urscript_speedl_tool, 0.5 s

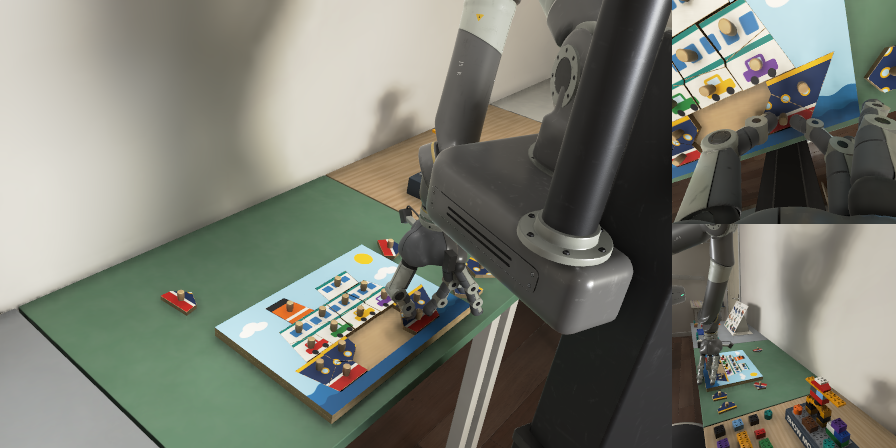R 215 734 946, 0 100 0, 93 0 38, 16, tips 0 -21 176, 30 108 171, 0 18 178, -30 100 175. Base. Camera 782, 4 52 85, 100 -9 0

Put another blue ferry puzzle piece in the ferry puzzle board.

speedl(in_tool([0.032, 0.058, -0.056, 0.00, 0.00, 0.27]), a=5)
rq_move(192)
set_thumb([0.000, -0.009, 0.000])
set_index([0.000, 0.020, -0.016])
set_middle([0.000, 0.010, 0.000])
set_ring([0.000, 0.033, -0.023])
set_base([0.000, 0.000, 0.000])
